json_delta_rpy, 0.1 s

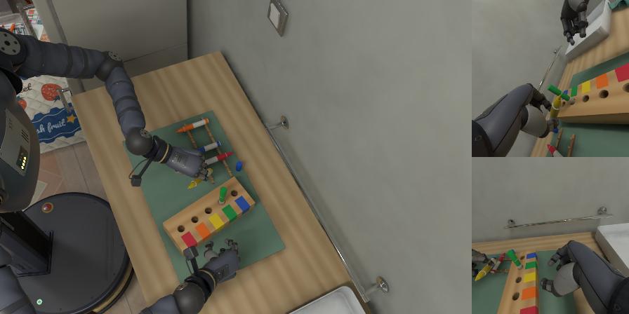R 583 -214 179, -6 71 -71, 100 7 0, 16, tips 15 25 125, 15 69 126, 7 44 74, -10 40 66, -21 40 59. L 550 1 146, 44 5 -90, -80 48 -37, 5, tips 15 -32 124, 16 -59 125, 6 -44 64, -10 -41 57, -22 -41 52. Base. Camera 491 -528 1302, 13 45 -88, 99 -12 9

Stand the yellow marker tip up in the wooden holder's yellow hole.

{"right": {"grip": 0.16}, "left": {"position": {"x": -2.9, "y": -7.2, "z": 5.4}, "rotation": {"roll": -4.9, "pitch": 1.4, "yaw": 4.5}, "grip": 0.00}}
